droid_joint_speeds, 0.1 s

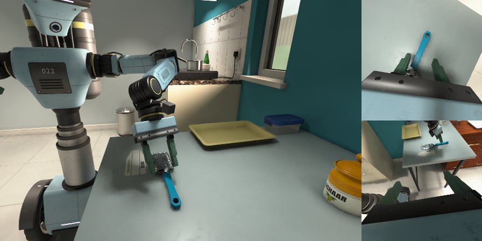R joints 54 27 -27 113 -87 85 -26, 412 -41 229, 4 85 -53, 99 2 10, 110. L joints 101 56 -113 84 -108 56 52, 595 426 57, 48 16 -86, 28 -96 -3, 55. Torso joints 127. Camera 1000 380 328, -92 21 -34, 21 98 2

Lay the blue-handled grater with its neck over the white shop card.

[0.00, 0.00, 0.00, 0.01, 0.00, 0.00, 0.00, 0.00, -0.09, 0.18, 0.13, -0.17, 0.41, -0.37, -1.08, 0.50, 0.000]
